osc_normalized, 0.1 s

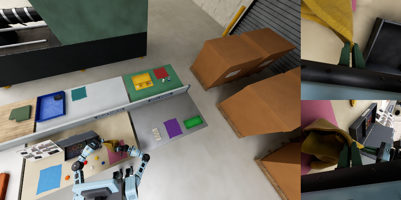R 437 -17 163, 12 86 -49, -15 51 85, 5. L 577 162 134, 1 -1 -100, -12 99 -1, 7. Base. Camera 343 -441 1829, 42 -14 -90, -21 -98 6

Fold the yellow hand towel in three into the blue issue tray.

[0.022, -0.029, 0.110, -0.091, -0.002, -0.045, 1.00, -0.008, -0.005, 0.124, -0.018, -0.043, 0.096, 0.89, 0.000, 0.000, 0.000]
